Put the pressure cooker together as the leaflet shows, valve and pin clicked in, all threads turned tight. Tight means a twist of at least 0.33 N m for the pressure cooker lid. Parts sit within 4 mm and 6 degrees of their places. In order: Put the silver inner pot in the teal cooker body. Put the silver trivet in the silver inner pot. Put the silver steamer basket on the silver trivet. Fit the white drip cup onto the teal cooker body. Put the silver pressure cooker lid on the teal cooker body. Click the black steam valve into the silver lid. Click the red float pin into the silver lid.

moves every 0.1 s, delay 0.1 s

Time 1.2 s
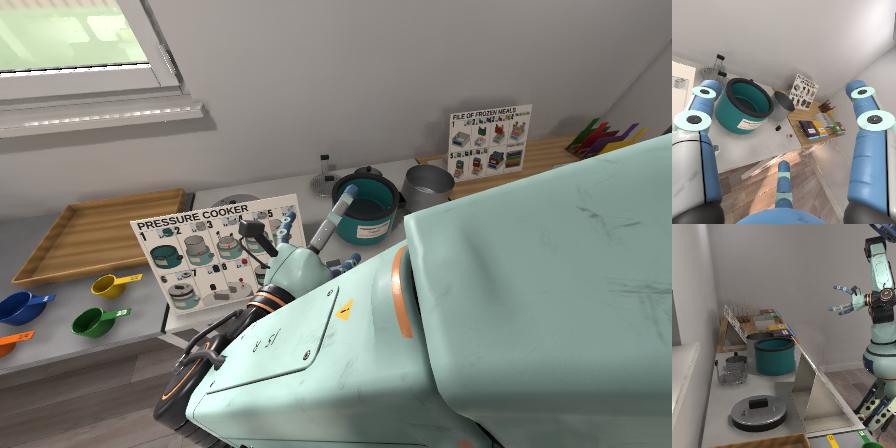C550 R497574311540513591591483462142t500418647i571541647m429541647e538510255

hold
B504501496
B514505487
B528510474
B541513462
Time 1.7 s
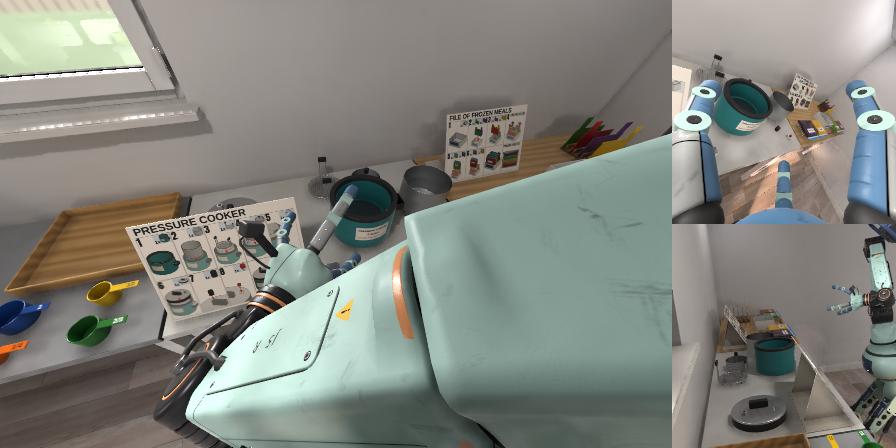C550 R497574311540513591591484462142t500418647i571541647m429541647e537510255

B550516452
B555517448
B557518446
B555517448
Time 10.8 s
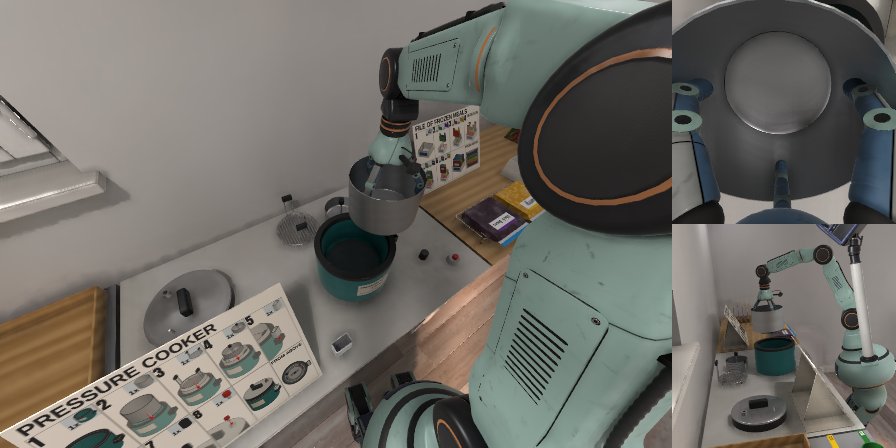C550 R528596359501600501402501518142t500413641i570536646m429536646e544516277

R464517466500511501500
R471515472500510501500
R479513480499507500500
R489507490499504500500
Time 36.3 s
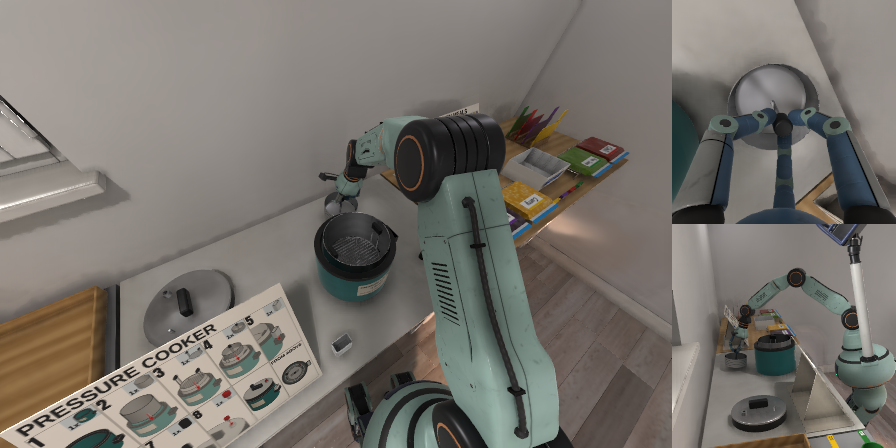C550 R506643406481593532552481584017t500481646i512507645m486509646e534544313

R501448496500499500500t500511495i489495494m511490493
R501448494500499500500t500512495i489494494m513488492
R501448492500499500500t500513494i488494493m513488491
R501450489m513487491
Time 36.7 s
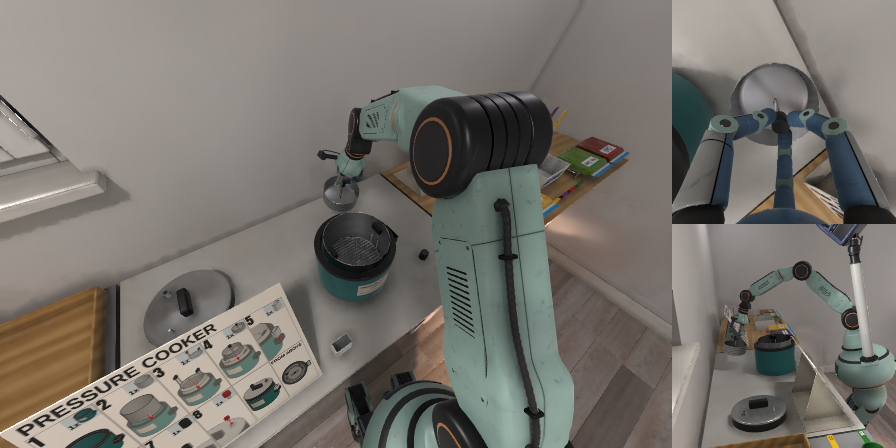C550 R506619403481593532550481584015t500481646i510506645m486509646e537533303

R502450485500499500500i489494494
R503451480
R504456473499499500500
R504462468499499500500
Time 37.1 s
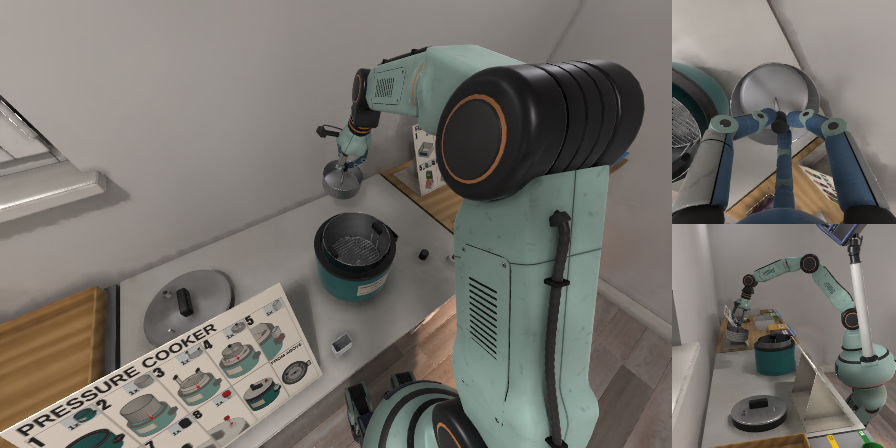C550 R507600396480592533549481585015t500481646i510506645m486509646e538526295

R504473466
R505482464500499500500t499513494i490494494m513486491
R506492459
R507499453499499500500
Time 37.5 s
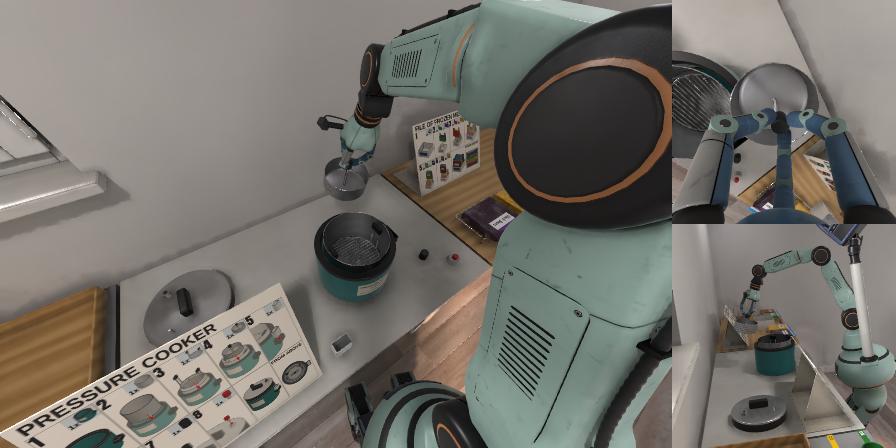C550 R509590381480592533548480585015t500481646i510506645m486508646e542517280

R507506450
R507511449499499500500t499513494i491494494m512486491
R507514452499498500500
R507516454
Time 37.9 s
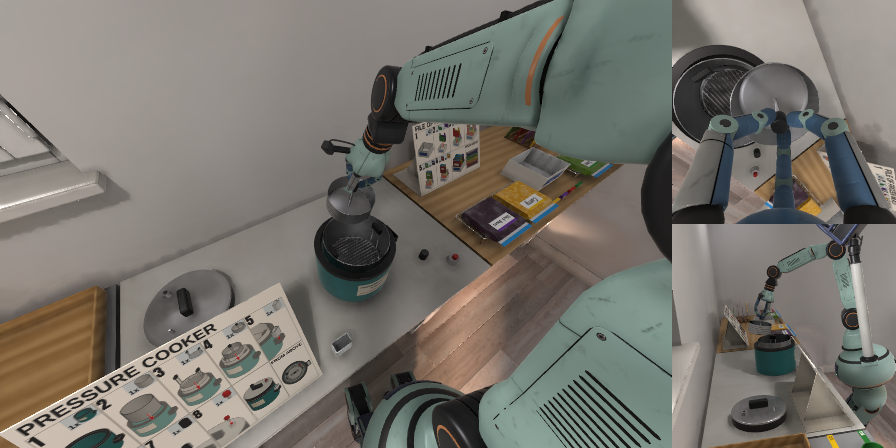C550 R512594357479592532547481586015t500481646i510506645m486508646e547510257

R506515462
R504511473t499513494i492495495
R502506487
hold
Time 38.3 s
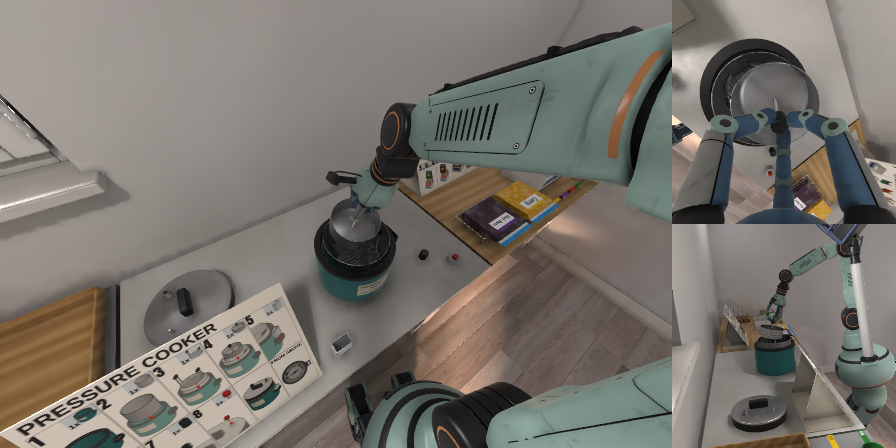C550 R514599345479592532546481587015t500481646i510506645m485508646e549509249

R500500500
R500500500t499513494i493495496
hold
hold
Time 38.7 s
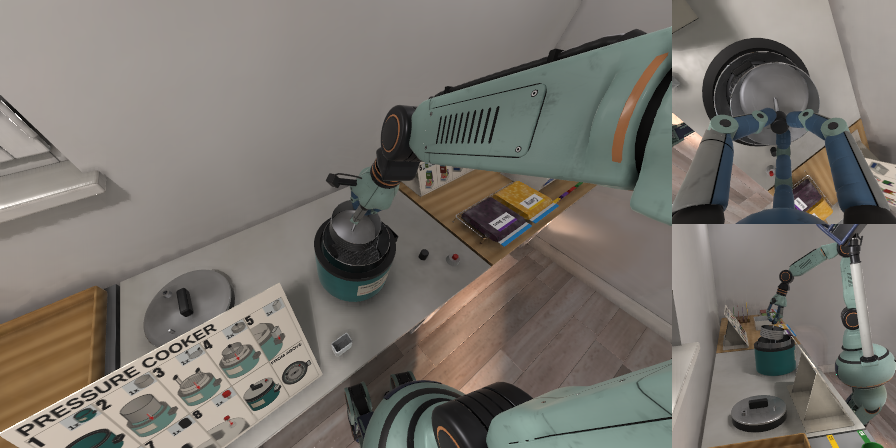C550 R514600344479593531546481587015t500481646i510506645m485508646e549509248

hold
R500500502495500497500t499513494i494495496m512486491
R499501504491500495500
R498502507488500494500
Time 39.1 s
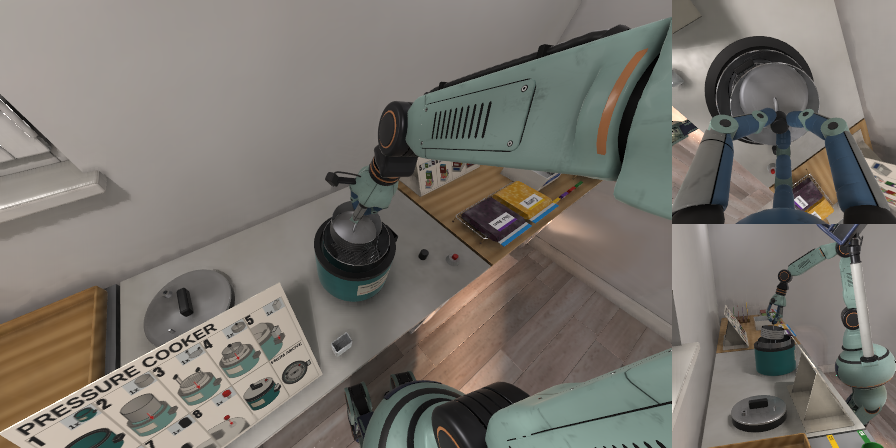C550 R514600345482595527546484587015t500481646i510506645m485507646e549509250

R498503506488499494500
R499506504491499495500
R499510501496500498500
R500513500
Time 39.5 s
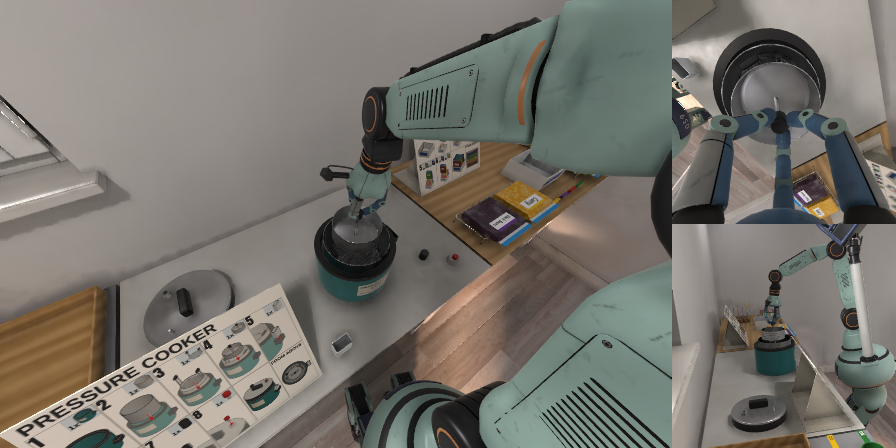C550 R514602347489599512544494589015t500481646i510506645m485507646e546511261

R500516500
R500523500
R500529500500500500500
R501534499
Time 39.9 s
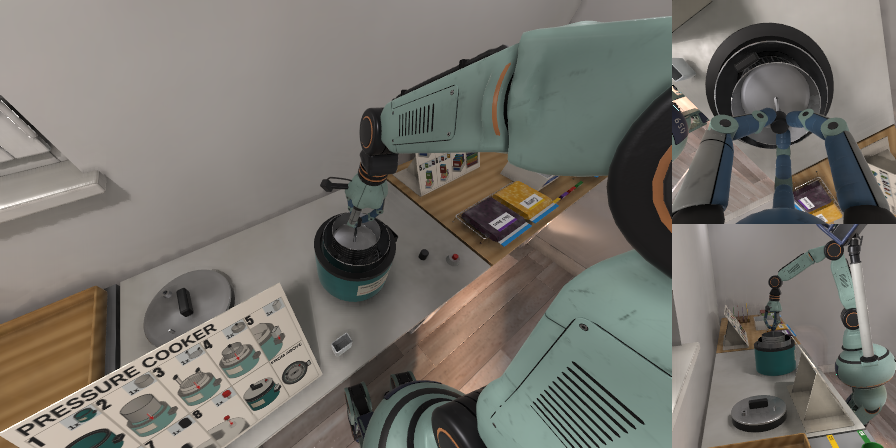C550 R514611347489599512545494589015t500481646i510506645m485507646e545511264

R501533499
R500529499
R500523500
R500517500
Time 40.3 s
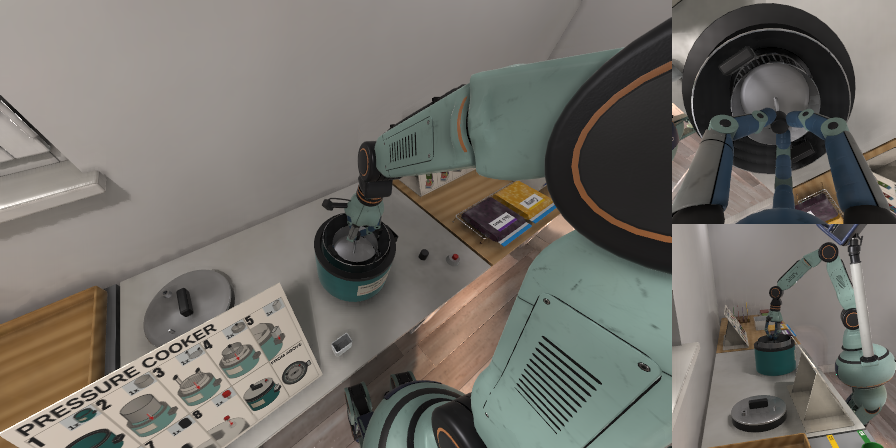C550 R514625347489599512545494589015t500481646i510506645m485507646e543514271

R500512499
R500506499
hold
hold
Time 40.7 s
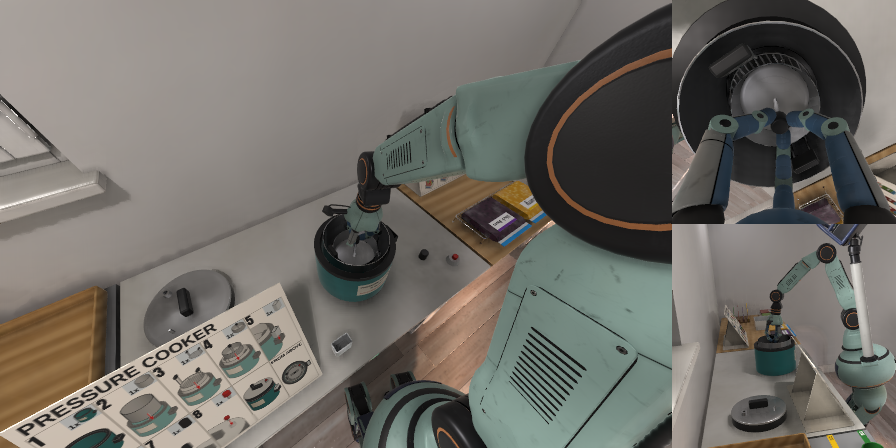C550 R514628347489599512545494589015t500481646i510506645m486507646e542515273

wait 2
R500501500t499513494i495496497
R500499499t499513494
Rt499513494
R499499498t499514494
R499501498t499514494
R500503499t499514494
R500503500t499514494
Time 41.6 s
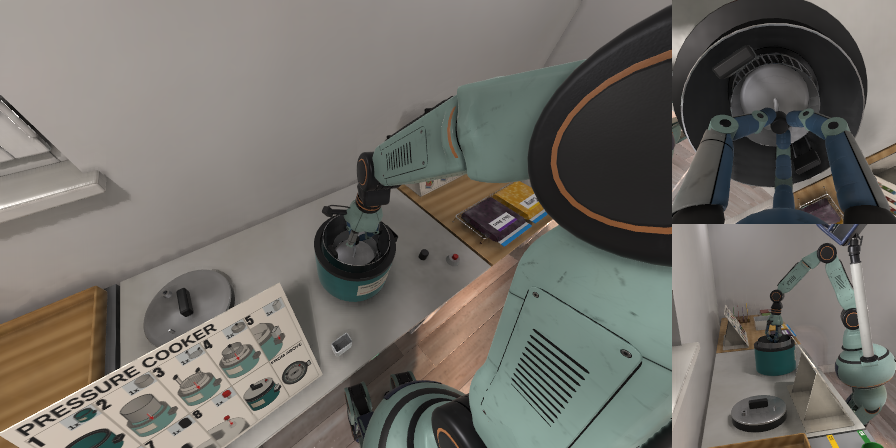C550 R513628346489599512545494589015t500481646i510506645m486507646e542514273

Rt499514494
Rt499514494
Rt499514494
Rt499514494
Rt499514494
Rt499514494
Rt499514494
Rt499510495i496497497m509491494
Rt500504498i499499499m503496498
Rt500499500i501501500m499500500
Rt500497500i503502500m497501500
Rt500495500i504502500m496502500
Rt500494500i509505501m494504500
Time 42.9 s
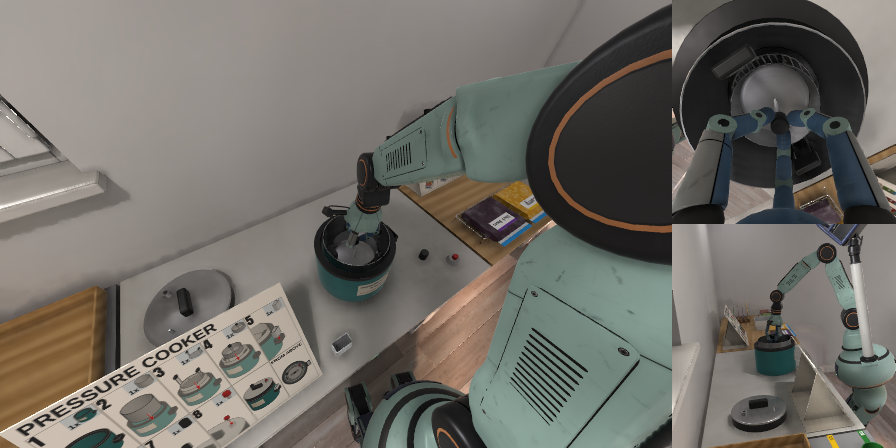C550 R513629346489599512545494589019t500479646i512507645m484509646e542515273

Rt500496501
Rt500500501m497502501
Rt500501500i503502501
hold
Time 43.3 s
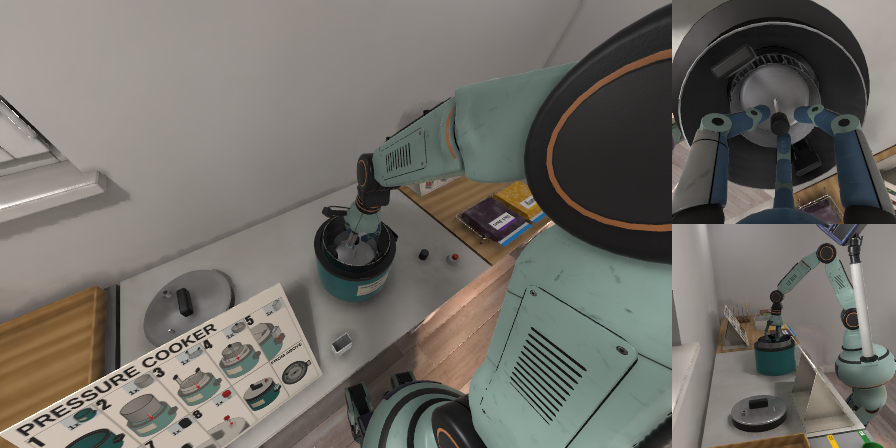C550 R513629346489599512545494589033t500474647i520511646m479512646e542515273

hold
R500489500t500489500i511506500m490506500
R500478500t500477500i521512500m480512500
R499473498500497499500i519511500
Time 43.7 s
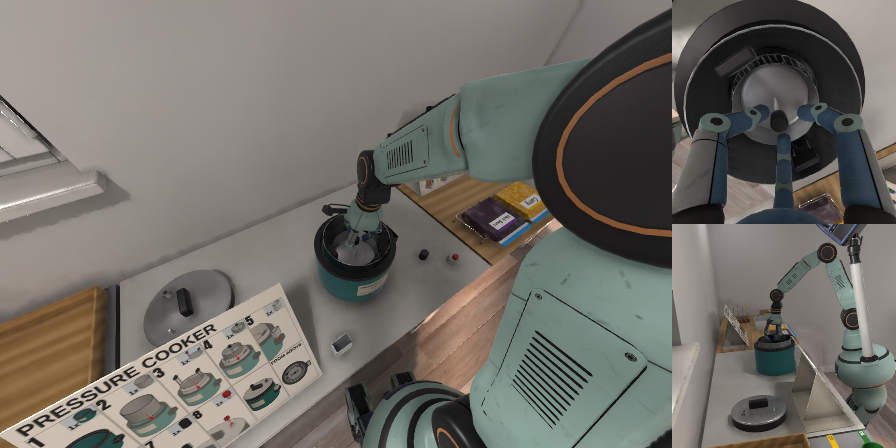C550 R514624346489599512545494589053t500464647i530517647m471517647e543514271

R498474494499494499500
R497480485499487498500
R495485475499480498500
R494488467500476498500
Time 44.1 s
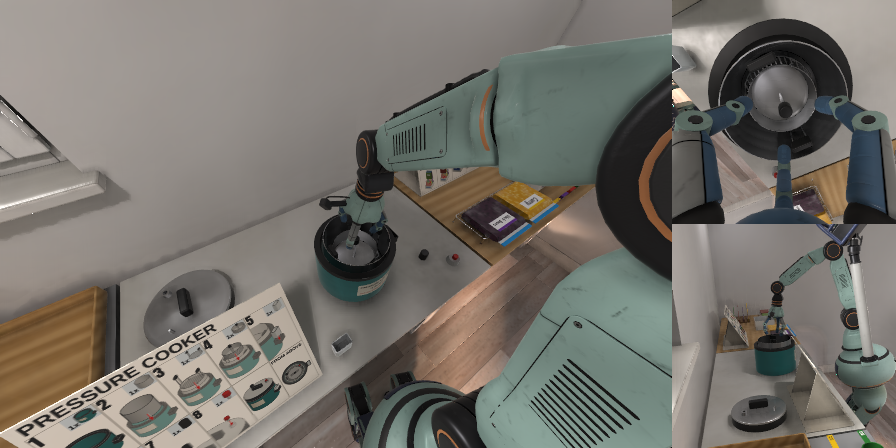C550 R513616341489599510531494595079t500452647i541524646m459524647e544512265

R493488462501473498500
R493489461502472499500
R493491460502472499500
R492494460502472499500
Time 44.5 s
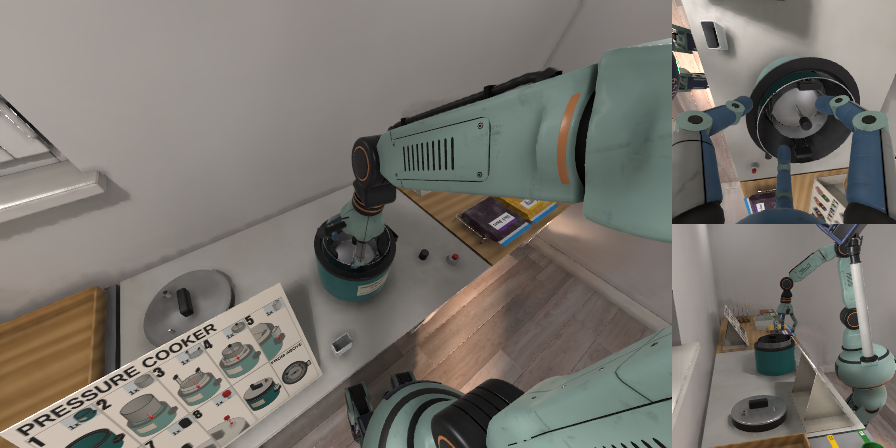C550 R509611325488599509491490599080t500452647i542524646m459524647e549509252

R492498460501472499500
R493504461500472499500
R493510463499472498500
R493516466497473497500
